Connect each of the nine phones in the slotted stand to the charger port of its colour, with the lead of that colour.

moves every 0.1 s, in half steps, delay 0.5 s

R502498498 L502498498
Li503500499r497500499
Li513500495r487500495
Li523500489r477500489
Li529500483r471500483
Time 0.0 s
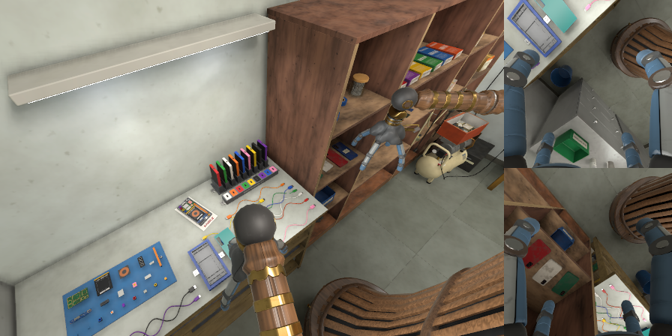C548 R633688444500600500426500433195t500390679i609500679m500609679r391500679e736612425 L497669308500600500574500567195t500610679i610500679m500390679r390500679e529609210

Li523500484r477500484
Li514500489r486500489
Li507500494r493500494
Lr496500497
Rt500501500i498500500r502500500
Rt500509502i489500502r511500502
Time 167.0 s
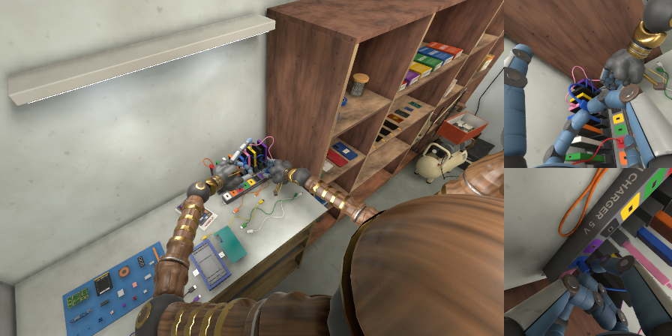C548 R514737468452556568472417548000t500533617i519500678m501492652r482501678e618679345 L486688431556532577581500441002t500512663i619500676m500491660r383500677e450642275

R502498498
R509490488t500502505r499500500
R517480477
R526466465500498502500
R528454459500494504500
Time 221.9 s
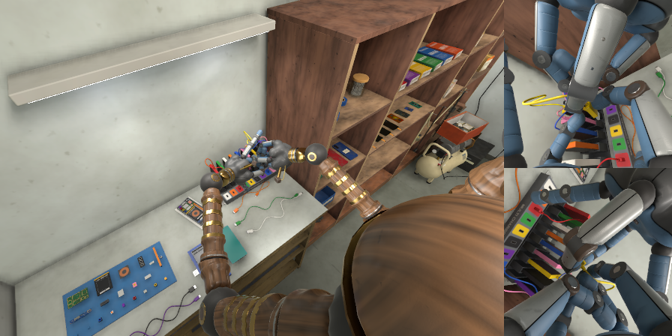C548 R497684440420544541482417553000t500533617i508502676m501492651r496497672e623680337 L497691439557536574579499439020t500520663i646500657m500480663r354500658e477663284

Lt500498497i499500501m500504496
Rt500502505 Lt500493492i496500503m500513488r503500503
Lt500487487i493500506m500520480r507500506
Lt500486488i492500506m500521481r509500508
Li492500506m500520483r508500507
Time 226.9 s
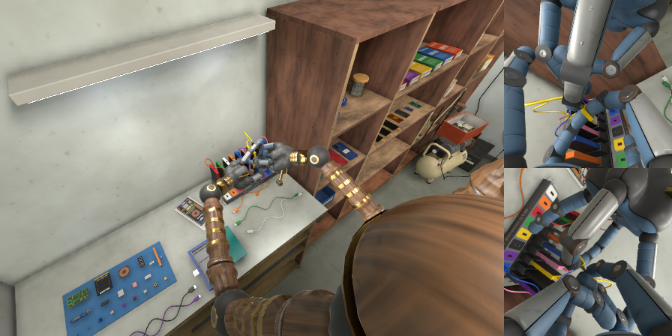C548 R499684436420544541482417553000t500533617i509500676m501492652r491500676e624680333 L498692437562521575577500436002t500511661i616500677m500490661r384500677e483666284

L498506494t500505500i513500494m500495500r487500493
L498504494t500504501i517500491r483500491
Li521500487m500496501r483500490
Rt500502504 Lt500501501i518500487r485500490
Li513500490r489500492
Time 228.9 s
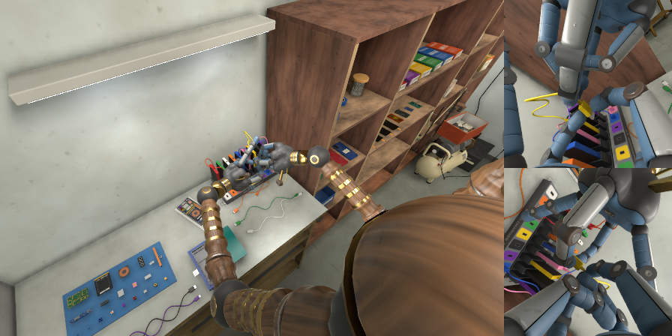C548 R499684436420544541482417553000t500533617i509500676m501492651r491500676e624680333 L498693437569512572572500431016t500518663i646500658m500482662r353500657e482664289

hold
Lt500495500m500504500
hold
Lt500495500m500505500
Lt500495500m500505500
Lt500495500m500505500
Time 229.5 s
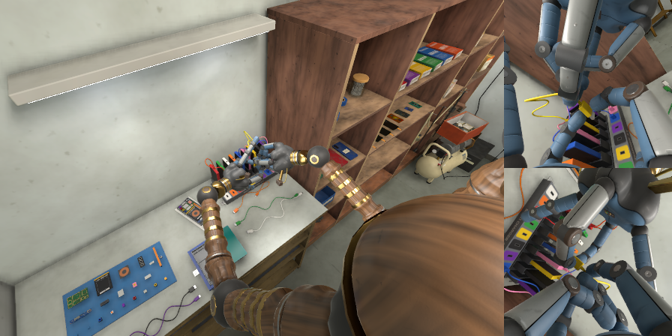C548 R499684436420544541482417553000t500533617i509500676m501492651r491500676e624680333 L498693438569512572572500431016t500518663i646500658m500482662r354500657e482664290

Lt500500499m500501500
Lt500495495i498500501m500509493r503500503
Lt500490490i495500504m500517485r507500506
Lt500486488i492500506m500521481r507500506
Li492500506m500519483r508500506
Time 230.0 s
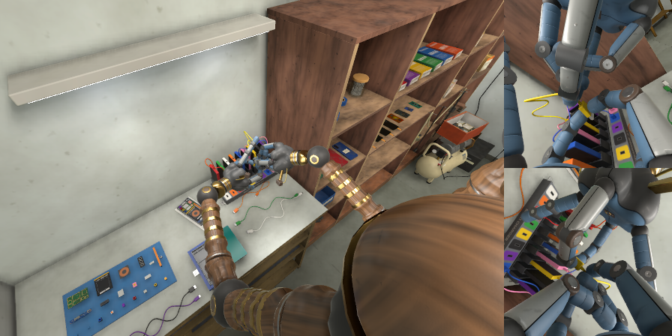C548 R499684436420544541482417553000t500533617i509500676m501492651r491500676e624680333 L498693438569512572572500431006t500512663i646500658m500487663r354500657e482664290

Lt500486489i492500506m500519484r508500506
Lt500487490i492500506r508500506
Li492500505r508500505
Li492500505r508500505
Li492500505r508500505
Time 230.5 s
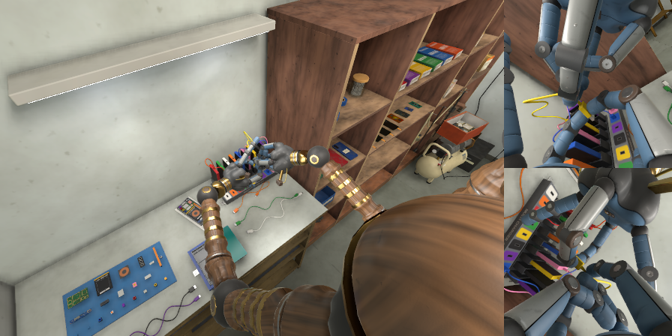C548 R499684436420544541482417553000t500533617i509500676m501492652r491500676e624680333 L498693438569512572572500431002t500511661i640500663m500489661r360500663e482664290

Li492500505r508500505
Li491500505r508500504
hold
Rt500502504
Li497500501r504500502
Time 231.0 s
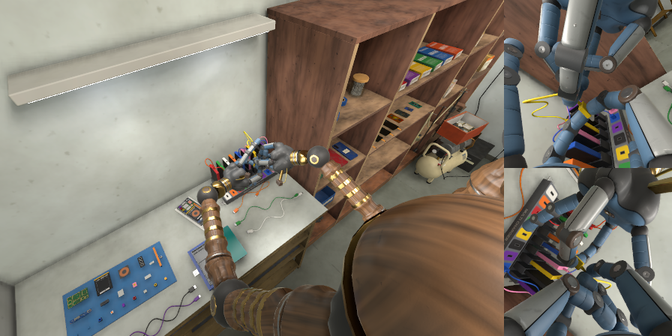C548 R499684436420544541482417553000t500533616i509500676m501492651r491500676e624680333 L498693438569512572572500431002t500510661i628500671m500489661r372500671e482664290

Rt500502505
hold
hold
L500498496
hold
hold
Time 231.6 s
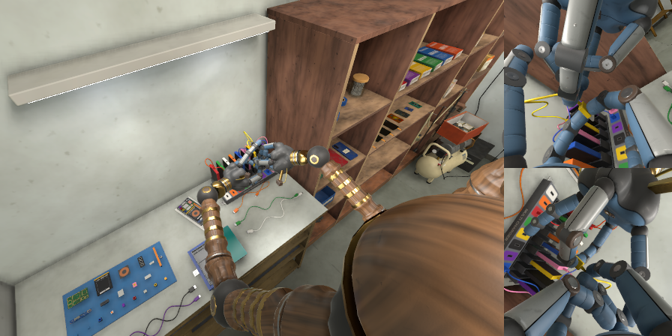C548 R499684436420544541482417553000t500533617i509500676m501492651r491500676e624680333 L498693438569512572572500431002t500510661i618500676m500489661r381500676e482664290

hold
Rt500502504i513500503r487500503
hold
Rt500502505
hold
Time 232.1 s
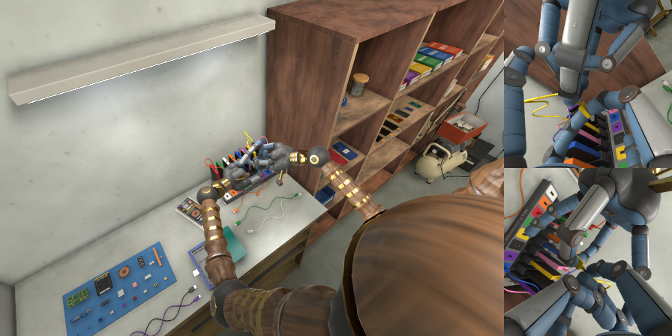C548 R499684436420544541482417553000t500533617i509500676m501492652r491500676e624680333 L498693438568512572572500431002t500510661i616500677m500489661r384500677e482664290

hold
hold
hold
hold
hold
R516490491t500502504
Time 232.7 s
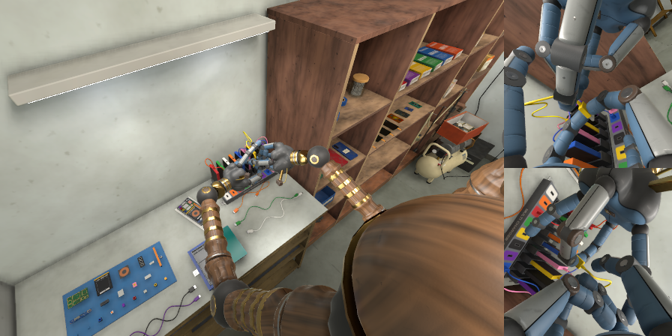C548 R499684436420544541482417553000t500533617i521500679m501492651r479500679e624680333 L498693438569512572572500431002t500510661i616500677m500489661r384500677e482664290

R529482483
R539478476502498500500t500502505 L498496494500504500500
R539476472506494500500 L493496488500508502500
R521484471510486502500 L483496483498514504500
R501494476516478505500 L477496477498522504500
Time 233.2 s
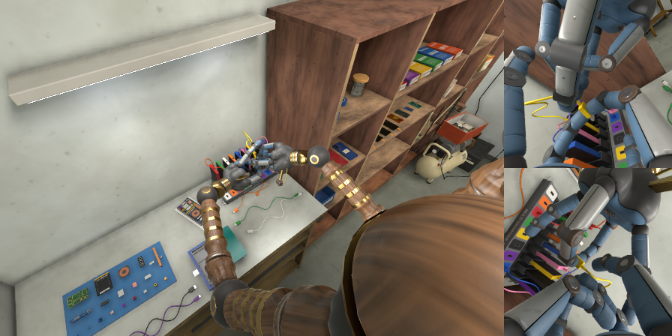C548 R499684436420544541481417553000t500533617i522500679m501492652r478500679e624680333 L498693438569512572572500431002t500510661i616500677m500489661r384500677e482664290

R485500479520474505500 L469496473498528504500e446450546
R479504481520472505500 L465494470496532504500
R479502479522470505500 L461492466496534506500
R481502479522468505500t500502504 L464492464498534506500
R481502477522468505500 L466492464498534506500
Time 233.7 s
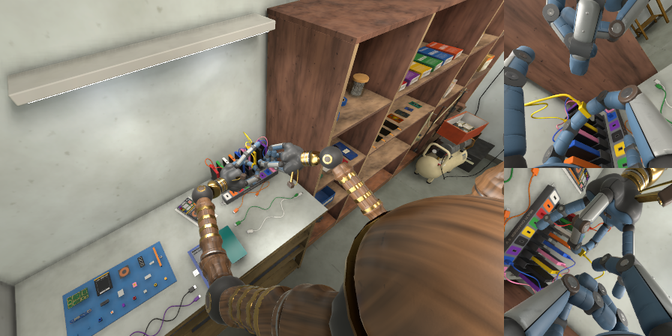C548 R507679429417541537479414546000t500533616i522500679m501492651r478500679e626680324 L496693435574514566567501425002t500510661i616500677m500489661r384500677e479662291

R479502479522470505500t500502505 L467490467498534506500
R479502479520472505500 L471490471498530506500
R481502481518472505500 L479494477498524504500t500487489i499500500m499519485
R485502483516476505500 L487496481496518504500
R491500488512482503500 L497492488498512504500e541426602
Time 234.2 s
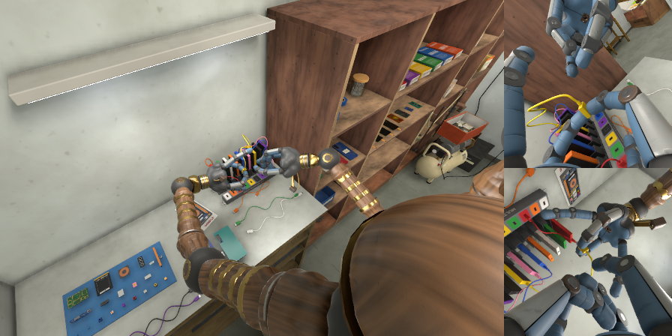C548 R500680423407531520473406521000t500533617i522500679m501492651r478500679e627680326 L486692425589518541542501409002t500510661i616500677m500489661r384500677e467648304

R496500492508490500500 L504492490e537446576
R500498496 L512492491e520478537
Rt500502504 Le504498508
hold
Rt500502505
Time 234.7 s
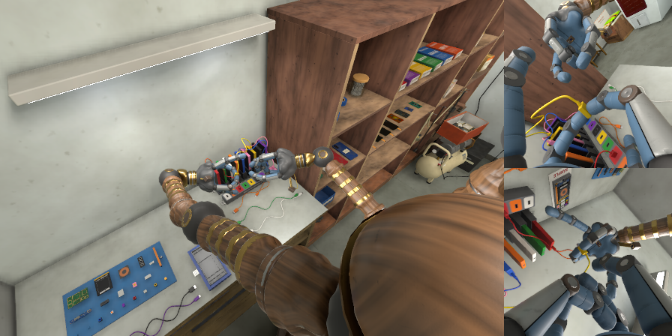C548 R494681418403525501475403498000t500533617i522500679m501492651r478500679e625680334 L478692419595522521522500402002t500510661i615500677m500489661r384500677e466630327

hold
hold
R494500504498494498500
R484502509496490496500
R475506513494488496500
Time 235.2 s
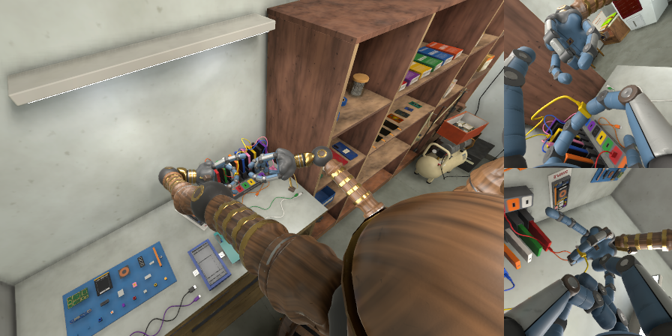C548 R494681417403525499475403495000t500533617i522500679m501492651r478500679e625680335 L478691419596522519520500402002t500510661i615500677m500489661r384500677e471622337

R470508509494488496500
R466508504498492496500t500502504
R466508498500496498500
R470508495t500502505
R472506493
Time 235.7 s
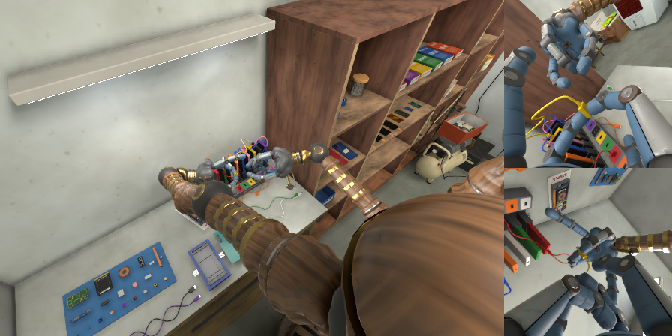C548 R491681418404527494474404496000t500533617i522500679m501492651r478500679e623679340 L478691418595522520520500402002t500510661i615500677m500489661r384500677e472622338

R476504493
R484504497 Lm501519485
R494502498
hold
R502498498
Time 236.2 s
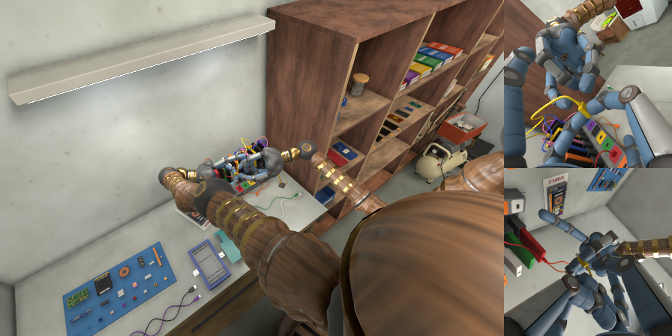C548 R482684419405529488472404496000t500533617i522500679m501492651r478500679e620678351 L478691419595522520520500402002t500510661i615500677m500489661r384500677e473621339

Rt500502504
Ri489500499r511500499
Rt500502505i484500494r517500494
Ri483500493r518500493
Ri482500490r518500490
Ri482500489r520500487
Ri481500489r520500486
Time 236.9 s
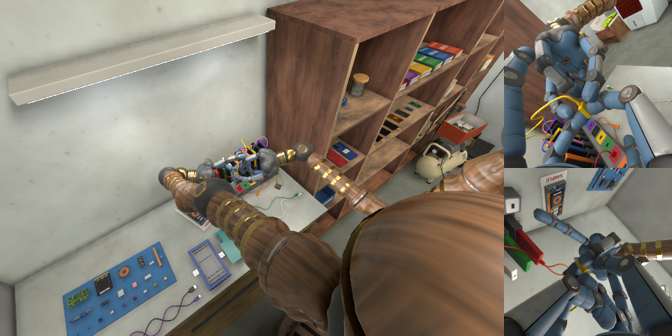C548 R478685418405529488472404496000t500533617i522500679m501492651r478500679e618678352 L478691419595522520520500402002t500510661i615500677m500489661r384500677e473621339

hold
Ri482500488r520500486
Rt500502504
hold
hold
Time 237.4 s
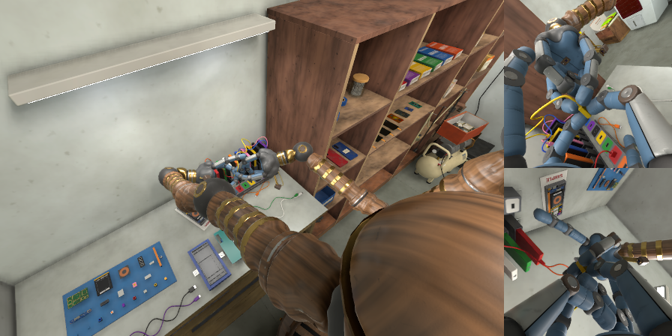C548 R478685418405529488472404496000t500533616i510500676m501492651r490500676e618678352 L478691419595522519520500402002t500510661i615500677m500489661r384500677e473621339

Lt500493495m501510493
Lt500501500m500501500
Lm500499500
Lt500501499m500499499
Lt500501499m500498499
Lt500503499i502500499m500498499r498500499
Lt500510500i513500493m500491500r486500493
Lt500512501i517500491m500488501r483500491
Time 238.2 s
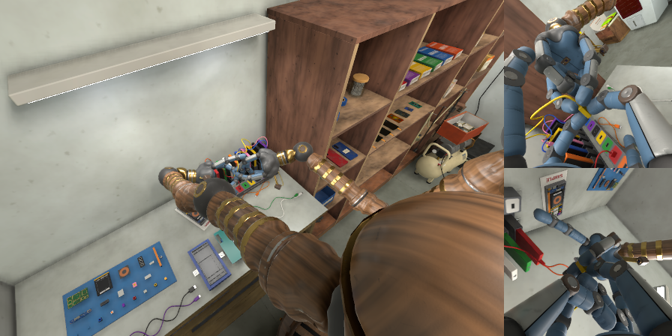C548 R478685418405529488472404496000t500533616i510500676m501492651r490500676e618678352 L478691419595522520520500402002t500511662i615500677m500489661r384500677e473621339

Li521500487m500491502r483500490
Lt500504501i515500491r487500491
Li511500492r490500492
Li508500494r492500493
Li506500495r493500494
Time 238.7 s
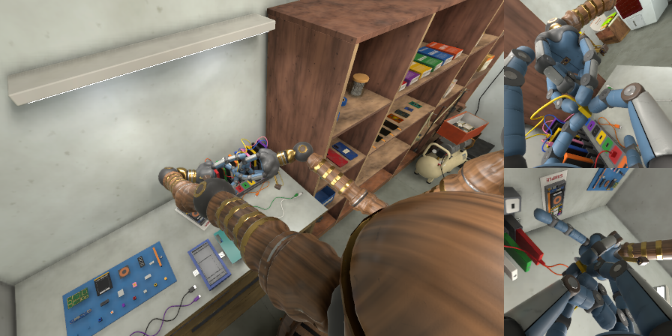C548 R478685418405529488472404496000t500533617i510500676m501492651r490500676e618678352 L478691419595522520520500402012t500516661i618500675m500485661r381500676e473621339

Lr494500495
hold
hold
hold
hold
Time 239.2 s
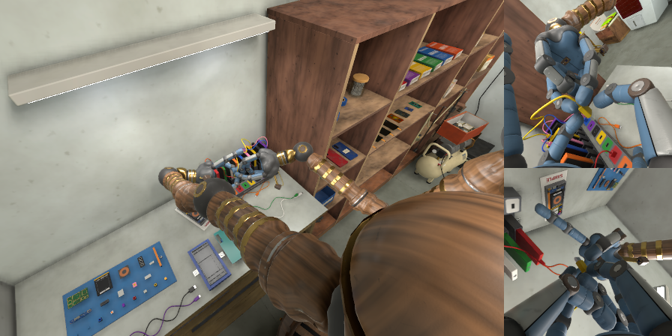C548 R478685418405529488472404496000t500533616i510500676m501492651r490500676e618678352 L478691419595522520520500402030t500525663i641500661m500476663r360500663e473621339

L500496492500498500500e468526457
L490494490500494500500e444550413
L479486483500488500500e443558397
L467482480502482500500e458544406
L463486478502478504500e468540412
L465494476499480512500e476540411
L471500477499482520500e480536415
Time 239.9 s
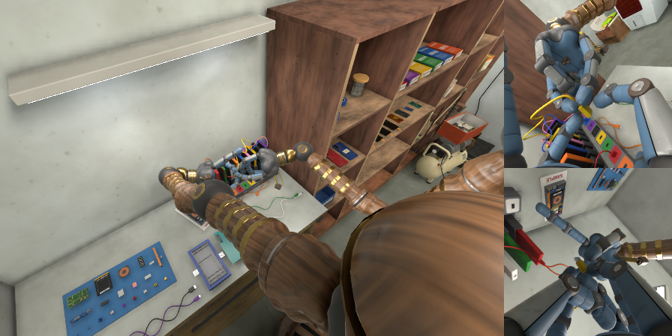C548 R478685418405529488472404496000t500533616i510500676m501492651r490500676e618678352 L478692419595523520520500402030t500525663i646500658m500476663r354500657e470623335

R506502502500502500500 L473504475499482528500
R508508504498508498500 L473508471498484536500
R508512504498512496500 L475512467498484540500
R512518509498518496500 L476516461496484546500
R515526515498526494500 L472520457496482554500
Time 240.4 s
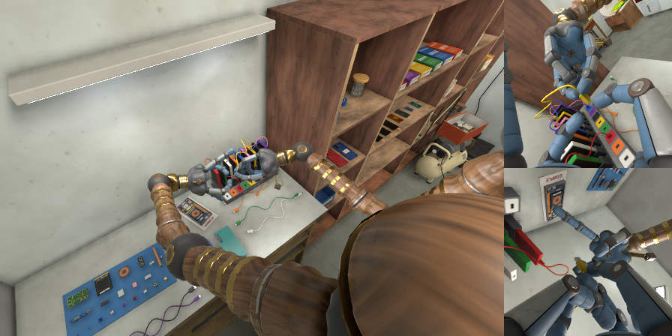C548 R478685418405529488472404496000t500532617i510500676m501492651r490500676e618678352 L469690415590527534535501406030t500525663i646500658m500476663r354500657e458638306

R519536517496532492500 L468520455495478560500e500516412
R519538519496536490500 L468522453495478564500
R519538519496536490500 L468524453493478564500
R519538519496534490500 L470526457493478560500
R519538521496534492500 L472524461495480556500
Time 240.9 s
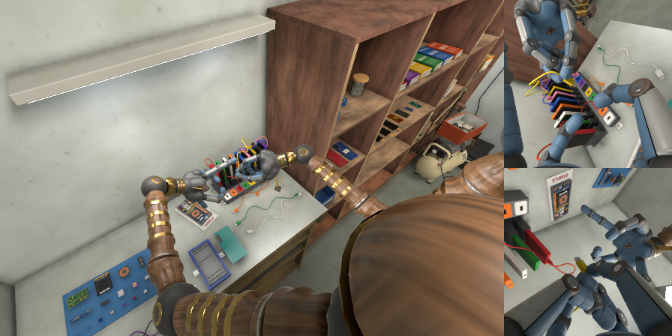C548 R479688420405531496469405500000t500533616i510500676m501492651r490500676e620679349 L460694407569557545547513413030t500525663i646500658m500476663r354500658e455647280

R519540521494536492500 L477518469496486546500
R519540521494538490500 L485512477495490532500e511508486
R517540521496538490500 L493508488495494516500e500500498
R517540521496538490500 Le498498504
R517542521496536490500
